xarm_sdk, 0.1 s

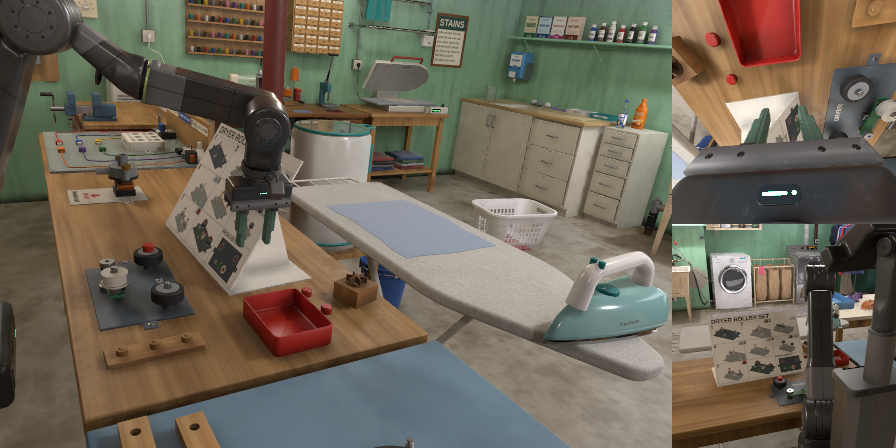R 581 -176 134, 0 18 -98, -100 1 0, 40. Base. Camera 243 -1029 501, 49 81 -34, 87 -49 9
arm.set_servo_cartesian([581.1, -175.9, 134.0, -180.0, 10.6, -90.6])
arm.set_gripper_position(310)
base.move(0.0, 0.0, 0.0)

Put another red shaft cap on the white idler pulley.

arm.set_servo_cartesian([624.8, -189.9, 116.8, -180.1, 12.2, -90.6])
base.move(0.0, 0.2, 0.0)
